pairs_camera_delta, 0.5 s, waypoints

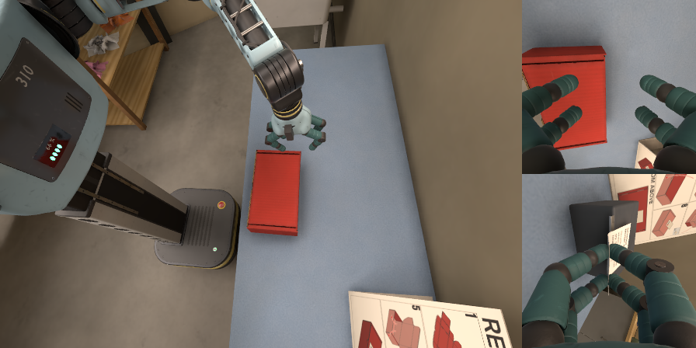R 1 476 443, 84 51 19, 31 -17 -93, 0, tips 19 -6 130, 19 5 131, -19 4 131, -19 -8 130. L 93 -79 598, 29 40 87, 95 -1 -31, 56, tips 19 36 119, 19 -36 119, -19 -37 119, -19 36 119. Base. Camera 682, -12 -39 -91

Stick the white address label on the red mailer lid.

R: position x=-35 y=-60 z=-14 rotation rx=+0.0 ry=-0.3 rz=-0.2 thumb thumb_x=+0 thumb_y=+24 thumb_z=-15 index index_x=+0 index_y=-38 index_z=-30 middle middle_x=+0 middle_y=-35 middle_z=-28 ring ring_x=+0 ring_y=+33 ring_z=-24 | L: position x=+16 y=-14 z=+8 rotation rx=+0.1 ry=+0.1 rz=-0.1 grip=-1 thumb thumb_x=+0 thumb_y=+0 thumb_z=+0 index index_x=+0 index_y=+0 index_z=+0 middle middle_x=+0 middle_y=+1 middle_z=+0 ring ring_x=+0 ring_y=-1 ring_z=+0 | base forward=+0 left=+0 turn_left=+0.0
